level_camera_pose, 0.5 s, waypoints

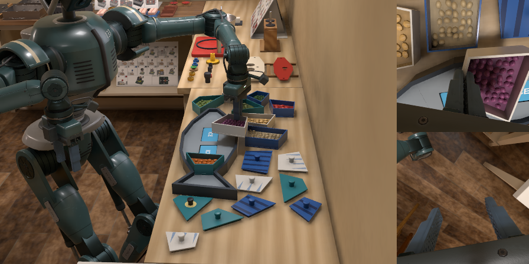R -358 666 1176, 0 100 0, 70 0 -71, 61. L 97 749 1583, 0 100 0, -47 0 -88, 2. Base. Camera 847, -2 45 89, 100 4 0
R411666544500600500570500429061 L524687646500600500453500412002 B500500500

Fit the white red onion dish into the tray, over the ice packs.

L508688637500600500404500472000
